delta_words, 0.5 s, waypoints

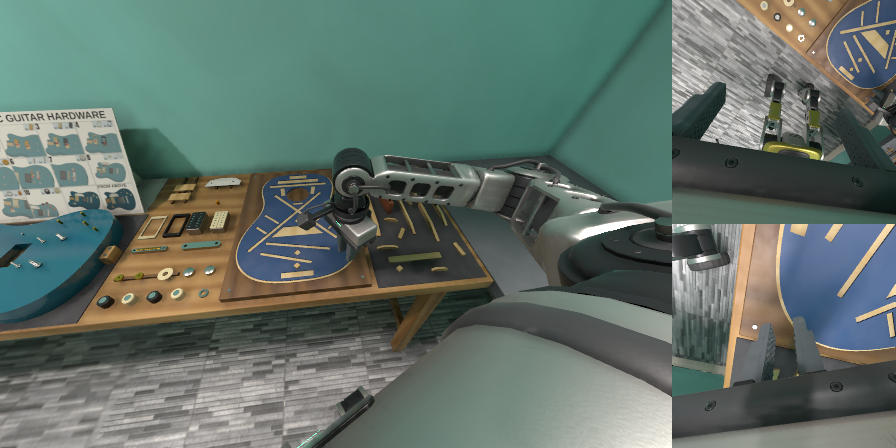R 24 409 304, -1 100 1, -58 -1 82, 20. L -351 -4 197, 0 100 0, 86 0 51, 110. Base. Head -31 46. Camera 492, 0 72 69, 100 0 0

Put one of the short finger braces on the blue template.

R right 205 down 24 away 2 cw 28 L right 0 tipaway 0 E500499
